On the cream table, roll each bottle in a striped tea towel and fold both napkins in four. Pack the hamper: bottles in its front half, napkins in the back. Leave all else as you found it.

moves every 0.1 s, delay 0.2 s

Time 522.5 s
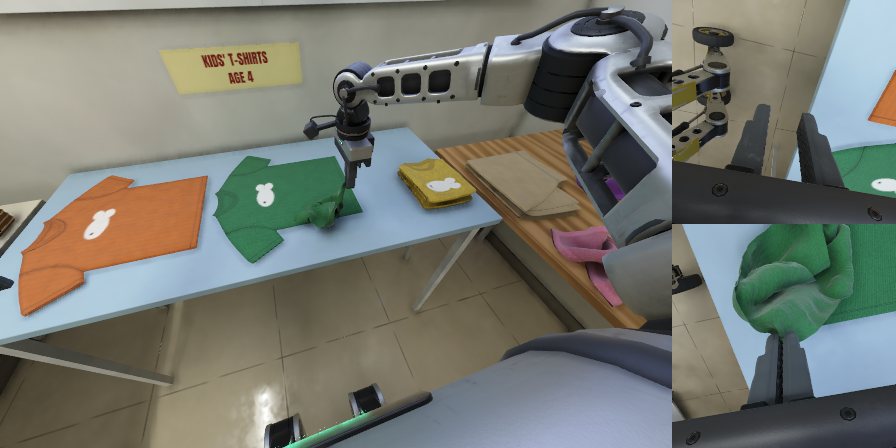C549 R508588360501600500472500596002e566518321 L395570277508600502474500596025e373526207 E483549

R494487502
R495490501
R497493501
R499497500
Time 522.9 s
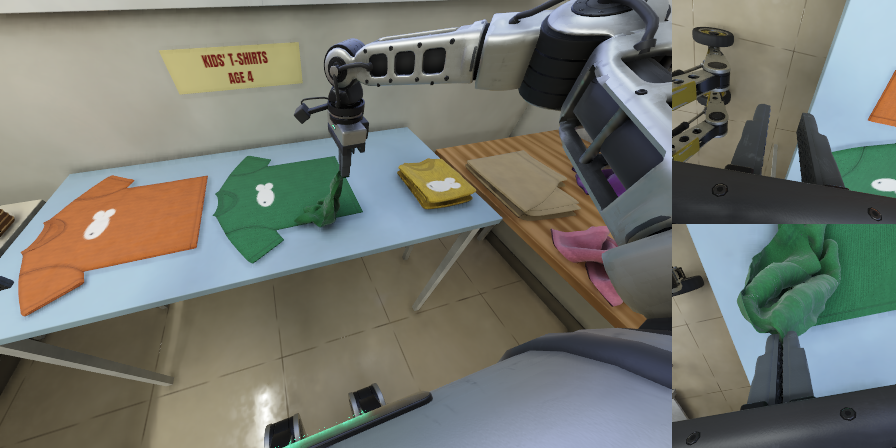C549 R505582361501600500472500596002e564516320 L395570277508600502474500596025e373526207 E483549

hold
hold
hold
hold
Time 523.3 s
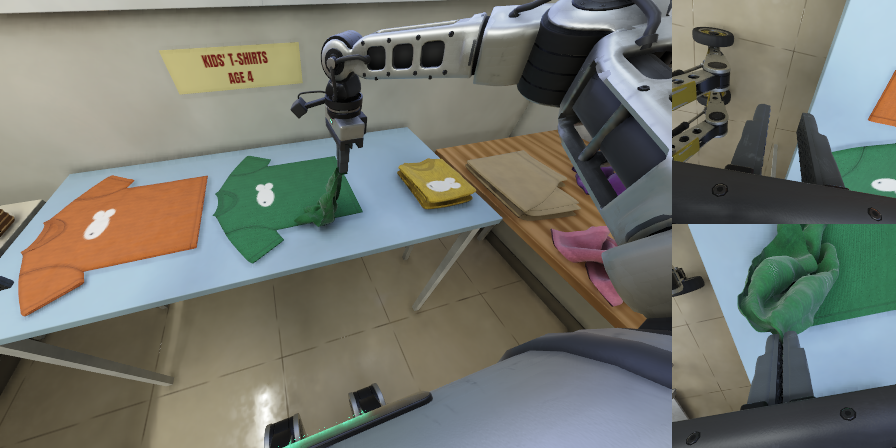C549 R505581361501600500472500596002e563516320 L395570277508600502474500596025e373526207 E483549

R499496500
R498491500
R497485500
R497480500
R496475501
R495471501
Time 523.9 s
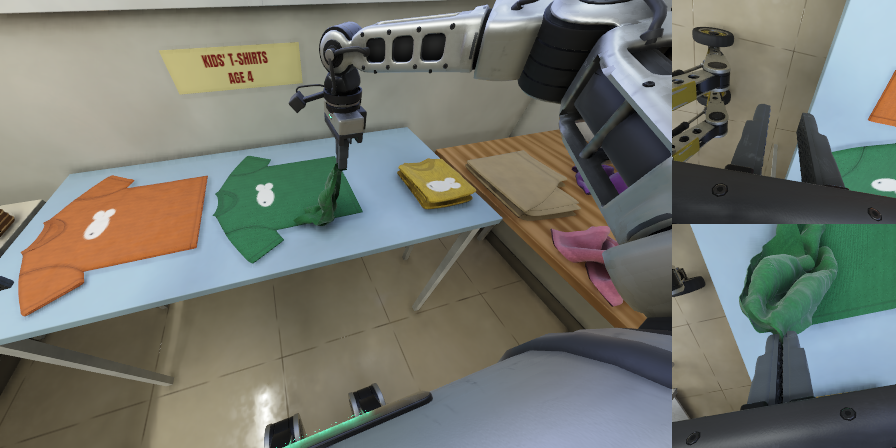C549 R504576361501600500472500596002e563513320 L395570277508600502474500596025e373526207 E483549

R495469500
R495469500
R495469500
R495470500
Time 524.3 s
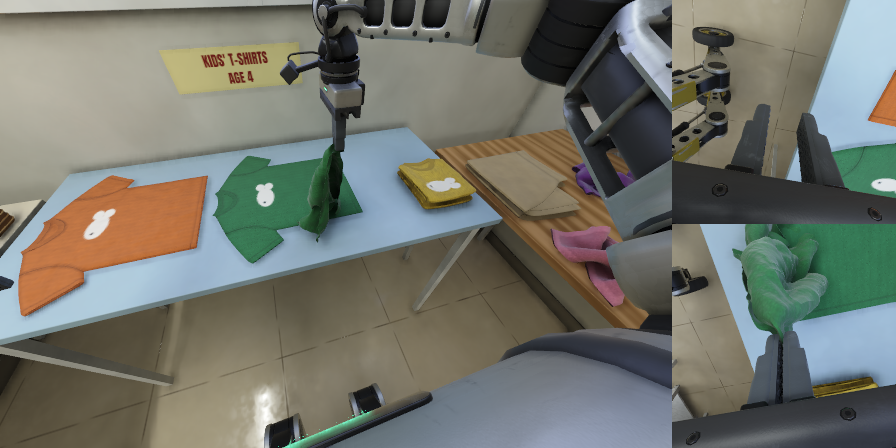C549 R502563361501600500472500596002e560508319 L395570277508600502474500596025e373526207 E483549

R495470500
R495470500
R495470500
R495470500
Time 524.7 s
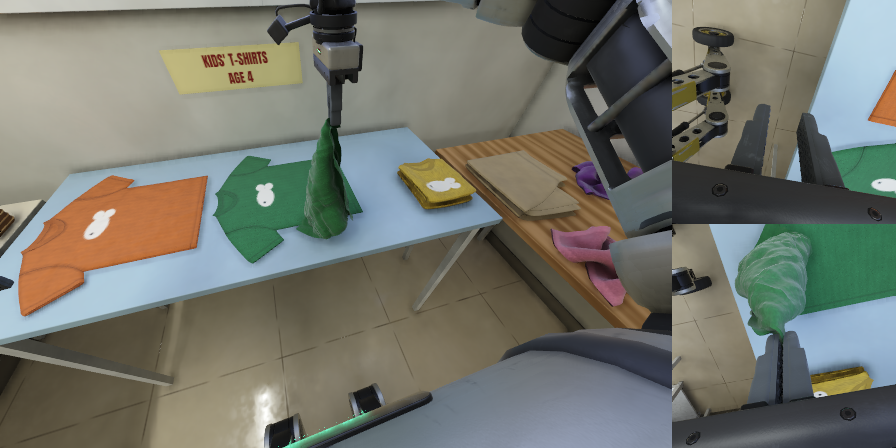C549 R500549361501600500472500596002e556503317 L395570277508600502474500596025e373526207 E483549

R495469499
R494471495e489485492
R494475488501500500500
R496479481502500500500
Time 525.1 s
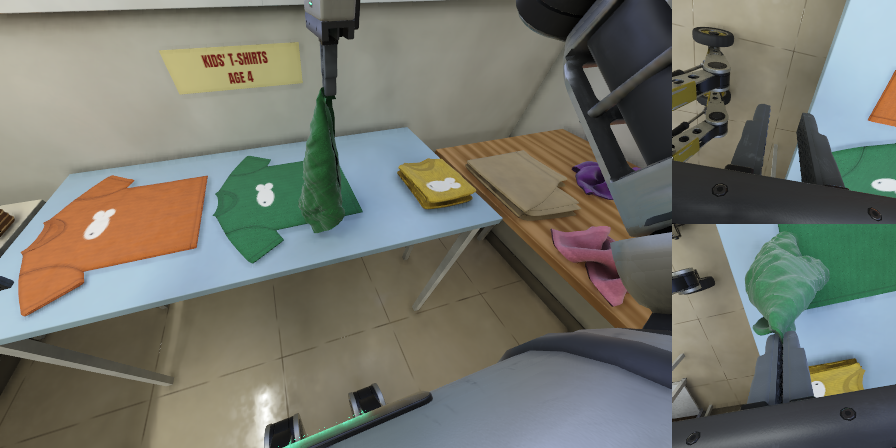C549 R497536360500600500472500596002e550497315 L395570277508600502474500596025e373526207 E483549

R497485475502500501500
R497489472502500501500
R496491471
R496491471501500501500
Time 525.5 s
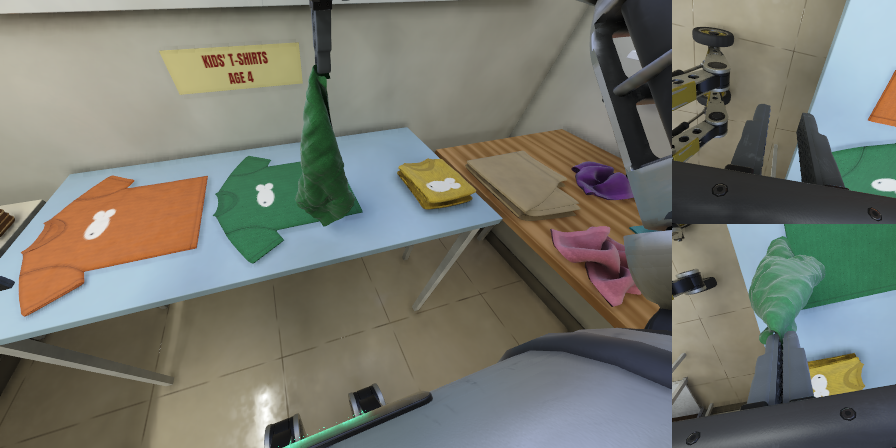C549 R496528351500600503472497596002e555492312 L395570277508600502474500597025e373527207 E483549

R497491471502500501500
R498491472502500501500
R497492475501500500500
R497493479501500500500
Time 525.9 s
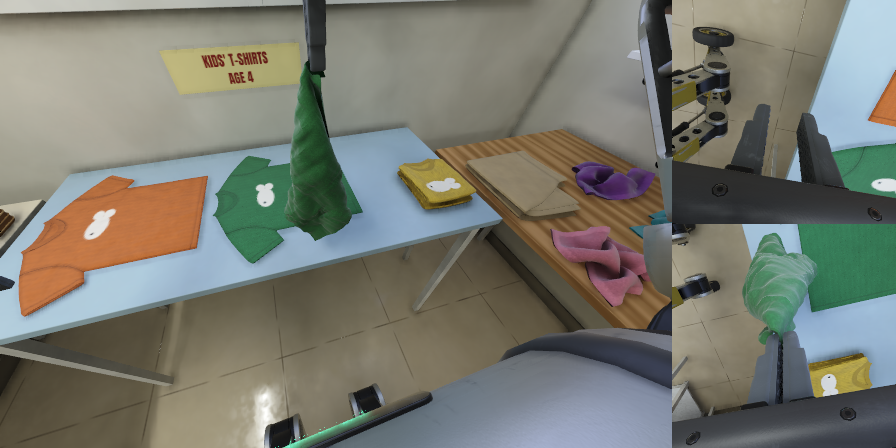C549 R494524339499600506472493596002e560488309 L395570277508600502474500596025e373527207 E483549

R498495485e504493494
R499497490501500501500e503494495
R500499495
R500499499500500500500
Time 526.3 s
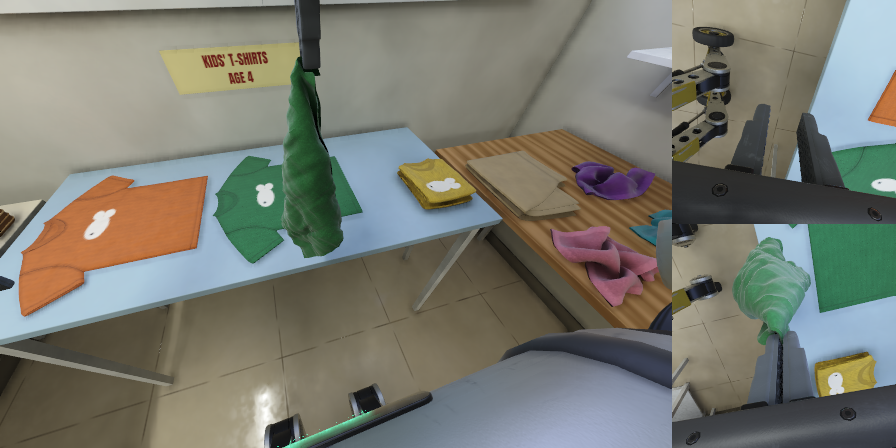C549 R493521330498600508472492596002e561485307 L395570277508600502474500596025e373527207 E483549

R500500500
hold
hold
hold
